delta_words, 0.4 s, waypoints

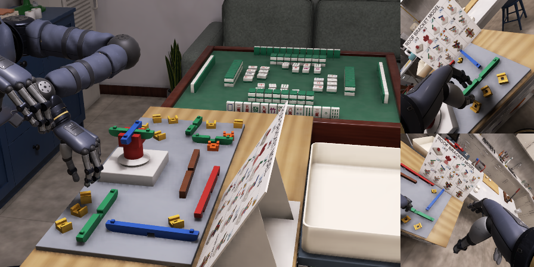R -346 414 1000, 0 100 0, 96 0 -28, 96, tips 15 -12 123, 21 106 124, 4 106 125, -13 107 122, -28 104 102. L -293 647 1199, 4 100 -2, -88 5 47, 25, tips 15 -27 125, 24 -67 126, 6 -66 125, -10 -40 66, -22 -39 60. Camera 743, -1 41 91, 100 2 0

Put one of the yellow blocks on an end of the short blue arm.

R left 1 tipaway 0 L left 11 down 30 near 22 cw 2 open 1t500500500i500500500m500500500r500500500l500500499
